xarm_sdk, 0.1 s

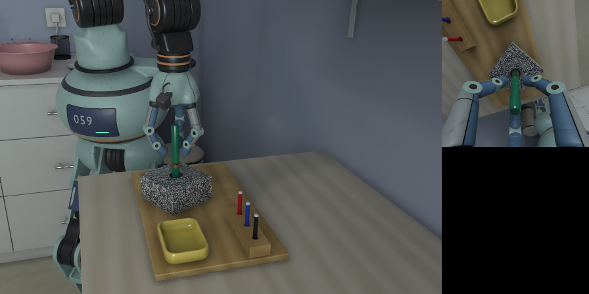R 371 333 124, 0 0 -100, -42 -91 0, 30, tips 0 -23 146, 20 12 147, -20 11 147. Base. Camera 1126 563 446, -91 -17 -38, -19 98 2
arm.set_servo_cartesian([370.9, 333.2, 124.0, -179.9, 0.1, -24.7])
arm.set_gripper_position(179)
arm.move_thumb(0.0, -23.1, 146.2)
arm.move_index(20.0, 11.6, 146.9)
arm.move_middle(-19.6, 11.4, 146.7)
base.move(0.0, 0.0, 0.0)

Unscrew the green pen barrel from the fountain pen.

arm.set_servo_cartesian([370.9, 333.2, 121.4, -179.9, 0.1, -24.7])
arm.set_gripper_position(115)
arm.move_thumb(0.0, -18.3, 146.8)
arm.move_index(15.2, 8.7, 146.9)
arm.move_middle(-14.8, 8.5, 146.7)
